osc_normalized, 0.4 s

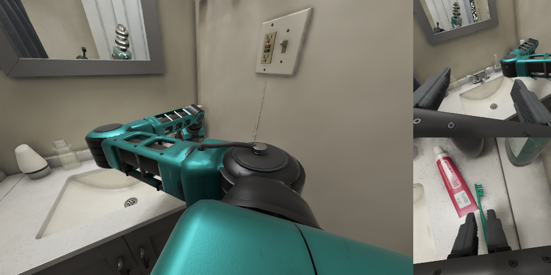R 329 -628 889, 26 -32 -91, -74 -67 3, 18. L 333 11 1209, 41 -91 -7, -84 -35 -41, 94. Camera 69 -87 1245, 28 -84 -46, -95 -31 0

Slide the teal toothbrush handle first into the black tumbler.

[-0.015, 0.014, -0.049, 0.123, 0.066, 0.048, 0.62, 0.000, 0.000, 0.000, 0.000, 0.000, 0.000, -1.00]
